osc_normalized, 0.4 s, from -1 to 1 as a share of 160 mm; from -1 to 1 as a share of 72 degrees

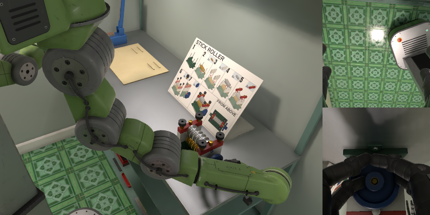R 379 -436 48, 32 69 -64, -91 42 0, 0, tips 18 -12 141, 18 -1 138, -18 35 147, -18 -20 143. L 418 257 207, 0 0 -100, -38 -92 0, 126, tips 18 74 147, 18 -74 147, -18 -74 147, -18 74 147. Base. Camera -216 -596 809, 64 43 -63, 57 -82 2

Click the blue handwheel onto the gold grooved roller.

[-0.023, -0.056, 0.001, 0.000, 0.000, 0.000, 1.00, 0.000, 0.042, -0.020, 0.000, -0.062, -0.042, 0.000, -0.050, -0.028, 0.000, 0.053, -0.032, 0.000, -0.002, 0.000, 0.000, 0.000, 0.000, -1.00, 0.000, 0.000, 0.000, 0.000, 0.000, 0.000, 0.000, 0.000, 0.000, 0.000, 0.000, 0.000, 0.000, 0.002, 0.000]
